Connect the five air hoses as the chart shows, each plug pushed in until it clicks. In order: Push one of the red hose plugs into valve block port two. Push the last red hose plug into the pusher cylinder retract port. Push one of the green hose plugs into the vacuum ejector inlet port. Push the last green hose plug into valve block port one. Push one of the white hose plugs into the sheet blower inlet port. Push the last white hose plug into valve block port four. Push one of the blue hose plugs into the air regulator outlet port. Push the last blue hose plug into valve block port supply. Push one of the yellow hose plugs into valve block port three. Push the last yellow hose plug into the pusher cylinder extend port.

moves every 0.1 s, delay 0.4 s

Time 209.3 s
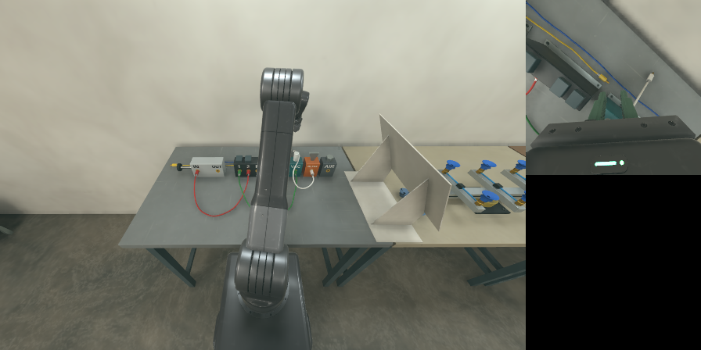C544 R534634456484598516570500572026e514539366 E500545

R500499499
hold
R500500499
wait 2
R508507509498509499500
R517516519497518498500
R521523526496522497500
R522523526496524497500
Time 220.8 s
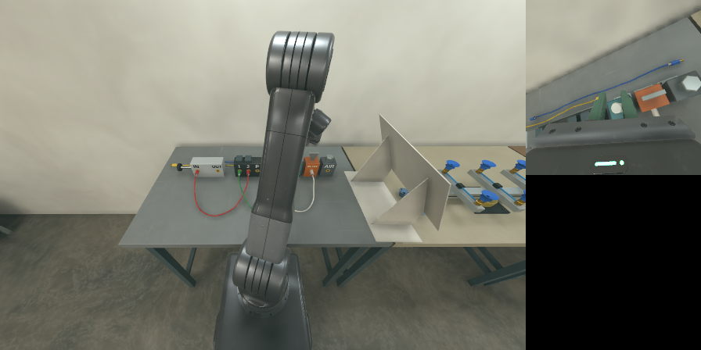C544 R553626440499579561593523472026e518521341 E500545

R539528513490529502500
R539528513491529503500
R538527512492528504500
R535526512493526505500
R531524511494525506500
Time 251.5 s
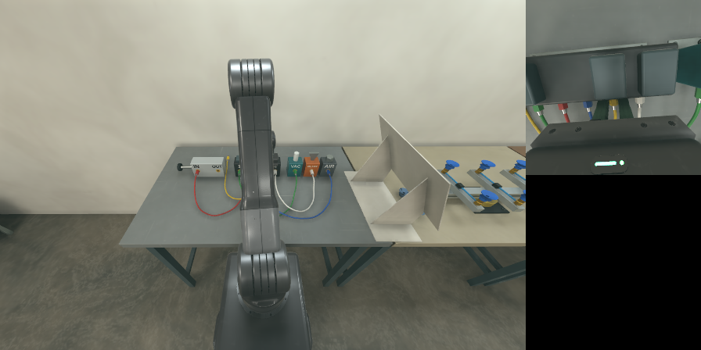C544 R508665425500599515600500500016e496533362 E500545

R500499498500500500514
R500499498500500500510
hold
hold
hold
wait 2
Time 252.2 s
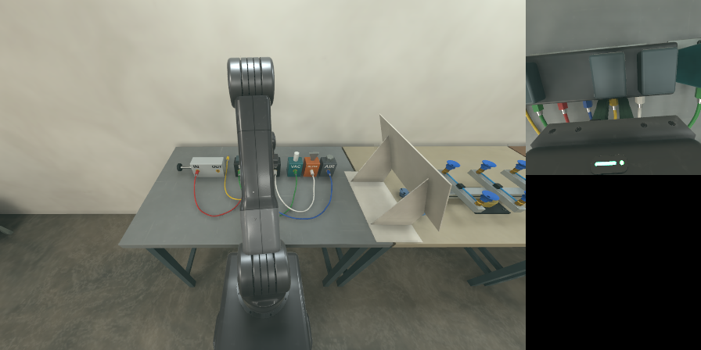C544 R507665424500599517600500500016e496533360 E500545

hold
R500480493
R499460488
R495448490
R487450499
R470464514
R455481526
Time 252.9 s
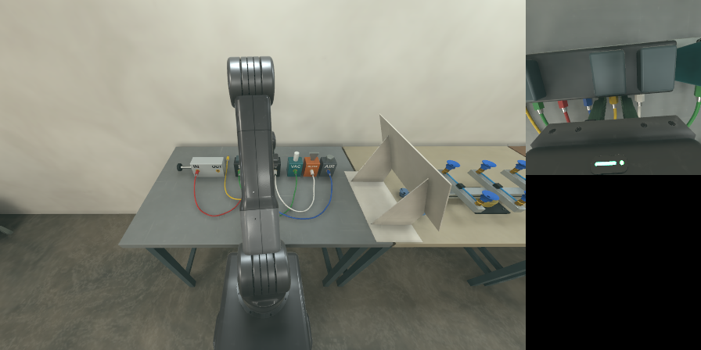C545 R508663422500599517600500500026e496531357 E500545

R447494531500499500500
R445498532
R445499531
R446500531
R447500531500499501500
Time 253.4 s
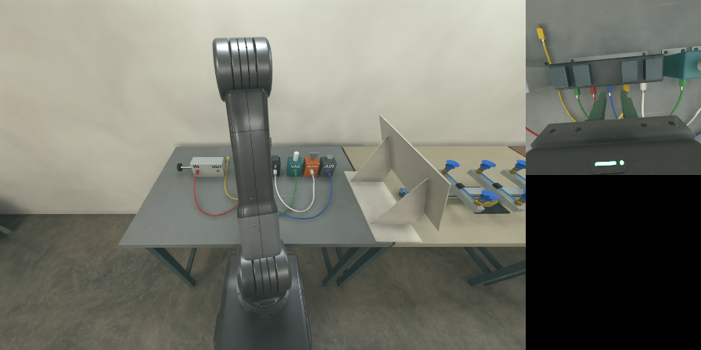C544 R496642427500599517600500500026e492523347 E500545

R448502532
R451508535
R457516537
R472527537
R487535534501499500500
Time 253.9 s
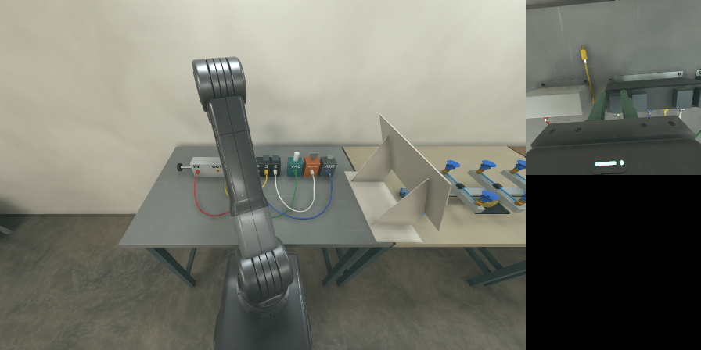C544 R464642445500599517600500501026e475536359 E500545

R497534526
R501527516
R502515507
hold
hold
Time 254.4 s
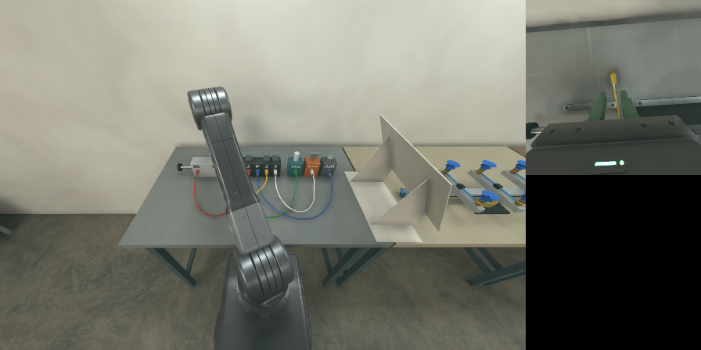C545 R448655464500599516600499502026e466558374 E500545

hold
hold
hold
R502499499
hold
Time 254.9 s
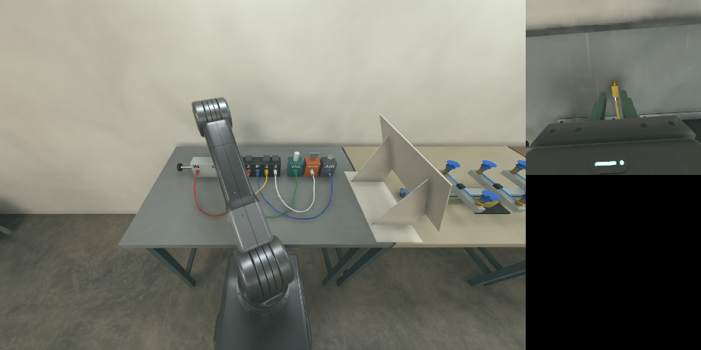C544 R448660467500599517600500502026e466561376 E500545

R502498499
hold
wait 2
R501512497
R502524495499500500500
R502529495
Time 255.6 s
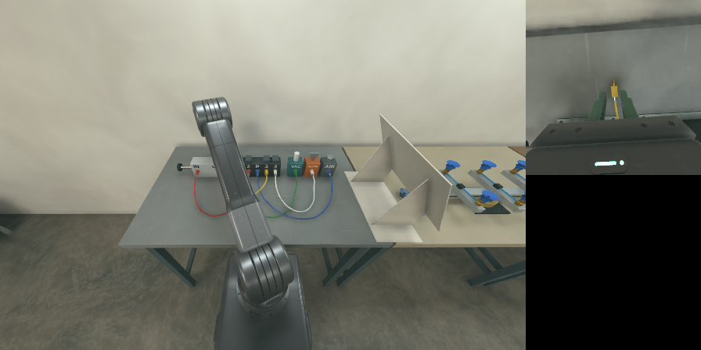C544 R449660467500599517600500502026e466561376 E500545

R501526496499500501500
R501522497
R501516499
R501509499
hold
hold
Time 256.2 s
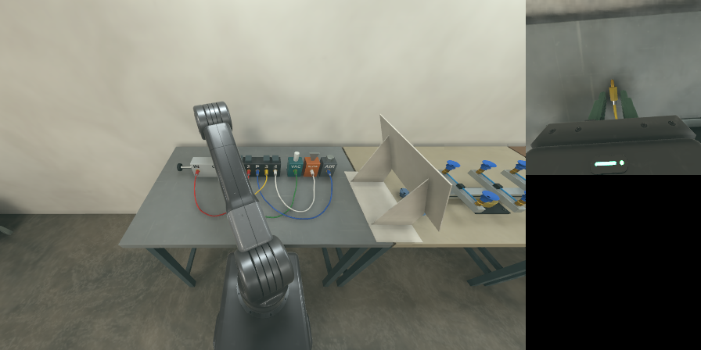C544 R449671466500599516600500502026e465565378 E500545

R501498499500499500474
hold
R501499499500500500500
hold
hold
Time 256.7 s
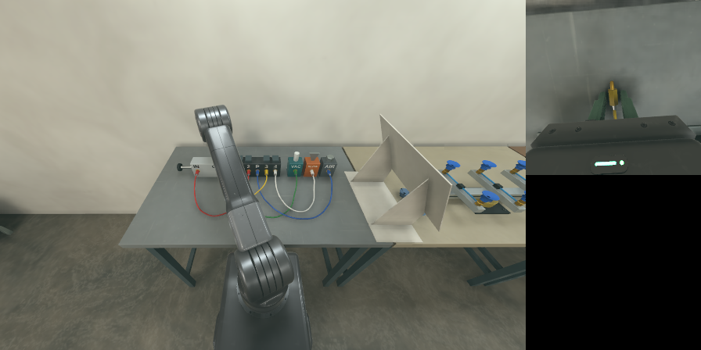C544 R449676466499599516600500502026e464568380 E500545

hold
hold
hold
R501479496
R502459492
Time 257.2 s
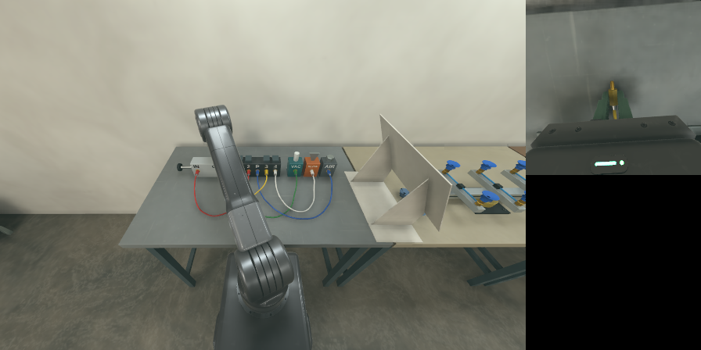C544 R449676466499599515600500503014e464568380 E500545

R503445485
R504444478
R504443474500501500500
R504445469
R504453461
R503463452
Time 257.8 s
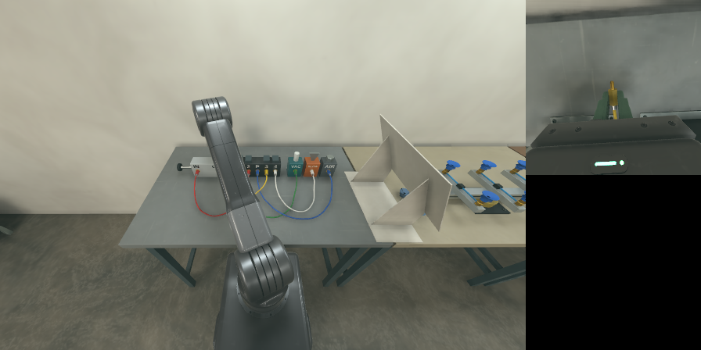C545 R449662462499599516600500503014e466558374 E500545

R501478445
R499492440500501500500
R498504438
R498511438
R498514439
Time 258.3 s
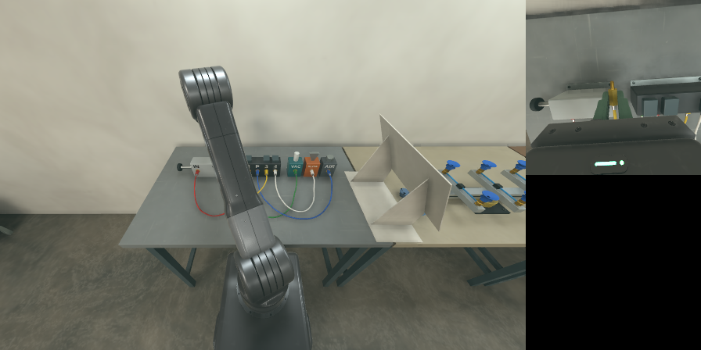C544 R451637444499599516600500502014e471535355 E500545

R498515440
R496521444500500500500
R493529453
R490536484500501500500
R488541517
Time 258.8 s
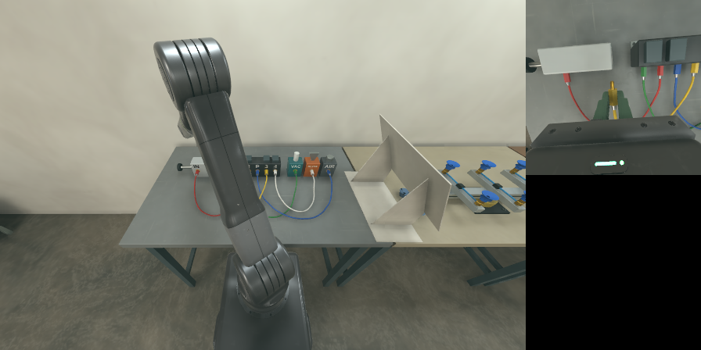C544 R449638413500599517600500501014e474522336 E500545

R489539539
R492532545
R496521540
R499512531
R501504518
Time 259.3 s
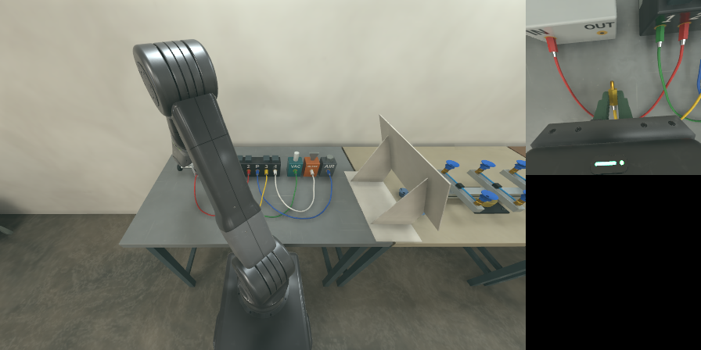C544 R445655399500599517600500500014e466524337 E500545

R501500506501500500500
hold
hold
R501499504
R501499509
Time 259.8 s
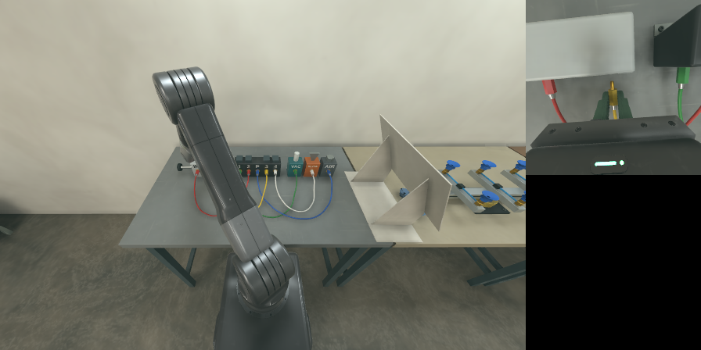C544 R442666417500599517600500500014e461536351 E500545

R501499510
R501499509
R500498510
R501499512
R501499512
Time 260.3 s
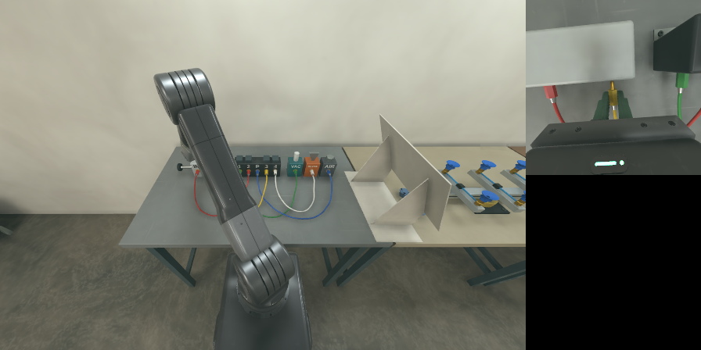C544 R442666419500599517600500500014e461537352 E500545

R501499512
hold
hold
R500499502
R500499497
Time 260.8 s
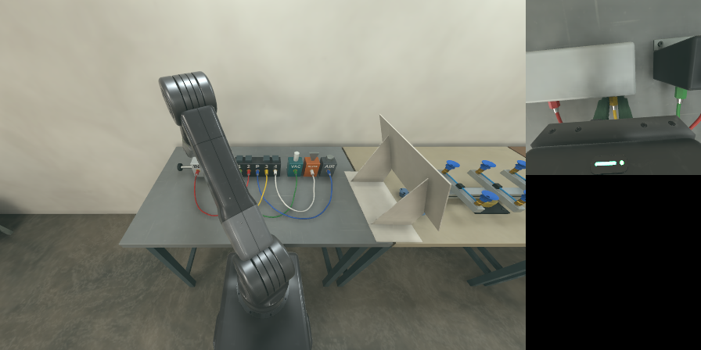C544 R442666424500599516600500500014e461540356 E500545

R501499497
R501499497
hold
hold
R501499497500500500514
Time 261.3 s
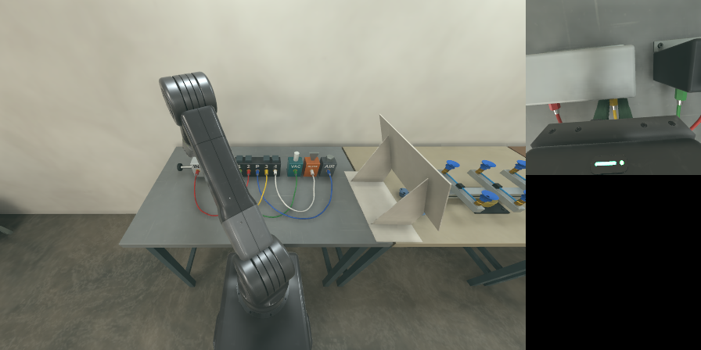C544 R442666424500599517600500500014e461539355 E500545

R501499497500500500512
hold
hold
hold
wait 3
R506481493
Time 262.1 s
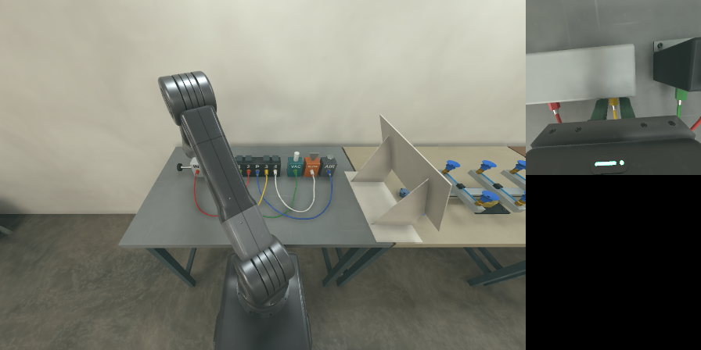C544 R442666423500598517600500500028e461539354 E500545

R514463488501500499500
R531455487502500498500
R546462489502500496500
R556468493502500495500
R559473495502499495500
R561476496503499495500
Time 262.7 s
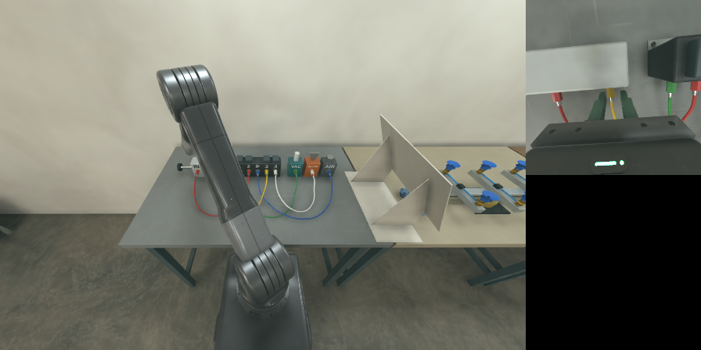C544 R445658421501598518600499500026e465534349 E500545

R562477496503499495514
R562476497503500494500
R562476497503500494500
R562477496503500495500
R562477496503499495500
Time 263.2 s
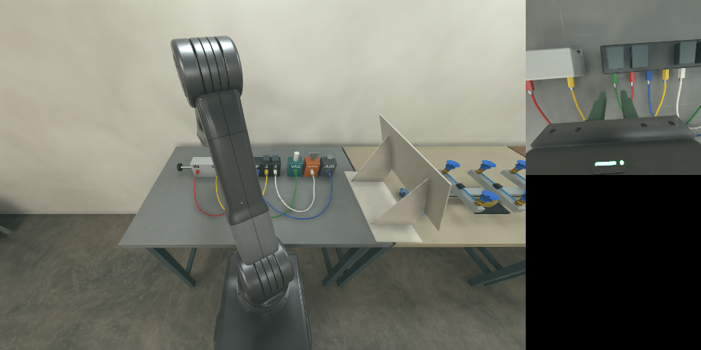C544 R472642417508597522600492501026e480521339 E500545

R562477497502499494500
R561476497502500494500
R561476498503500494500
R561476497503499494500
R561475497503499494500
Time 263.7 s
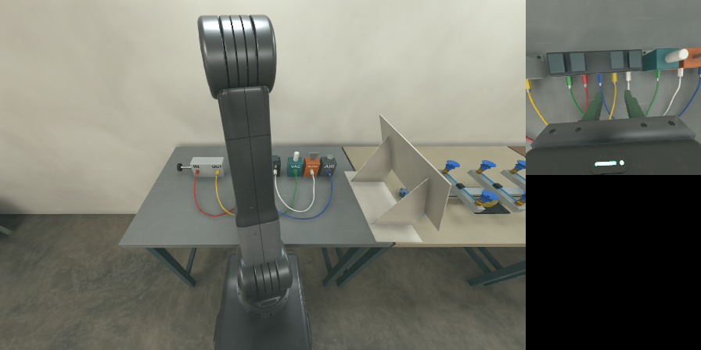C544 R505630416516595527599483501040e494515329 E500545

R561475497503500495500
R561474497503500495500
R561474497503500494500
R560474498503500494500
R560474498503499494500
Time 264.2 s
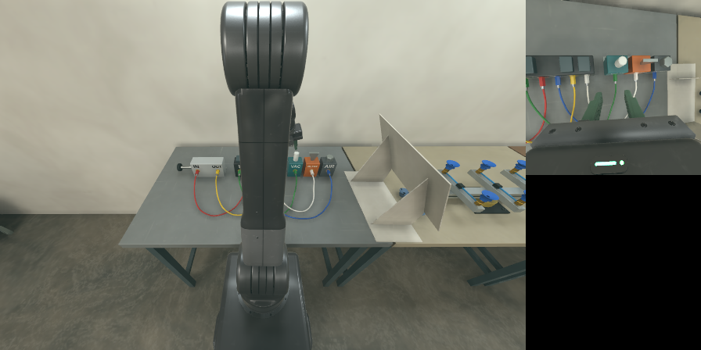C544 R537617414524592532597474502040e504512322 E500545

R561474497503499494500
R561474497503500494500
R560474497503500495500
R559473497502500495500
R559473496502500494500
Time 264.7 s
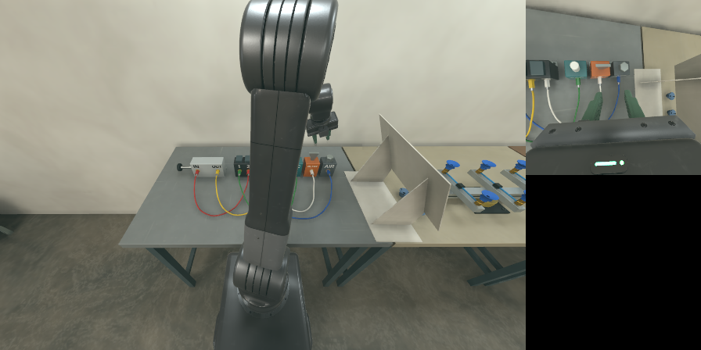C544 R568604412532587537594466501040e511511318 E500545

R559474497503499494500
R557475497503499495500
R553478497503500495500
R542486497502500496500
R530493497502500497500
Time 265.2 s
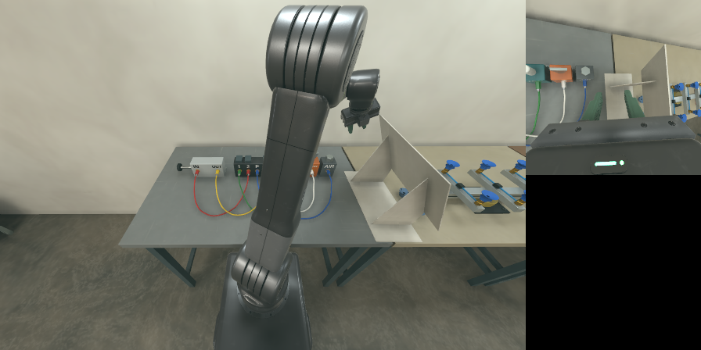C544 R600590411539583541590457500040e520513321 E500545

R515497498501500498500
hold
hold
hold
hold
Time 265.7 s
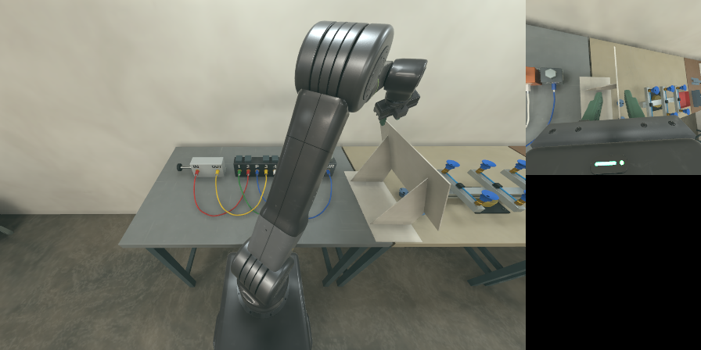C544 R626582409544578545587451499040e530517325 E500545

hold
R498499499
R496500500
hold
R498499499
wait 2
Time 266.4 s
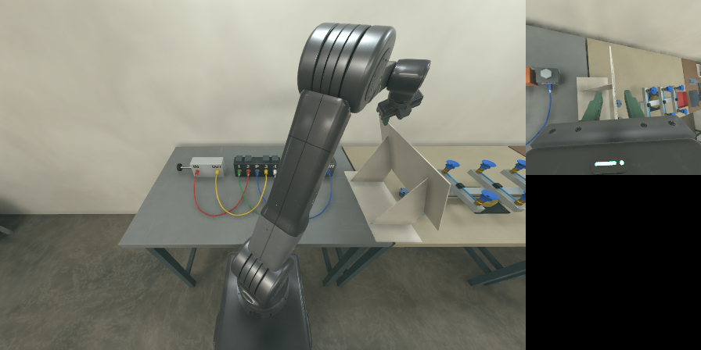C544 R627581409545577545587450499040e530517325 E500545

B498500500
B489500500
B475500500
B460500500
B451499500
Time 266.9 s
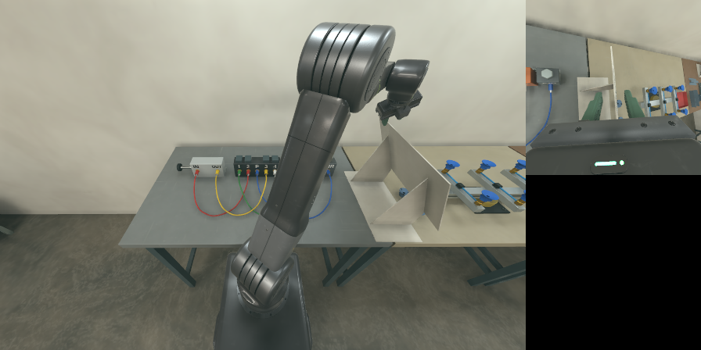C544 R626582410545577545587450499040e530517325 E500545

B450499500
B457500500
B471500500
hold
hold
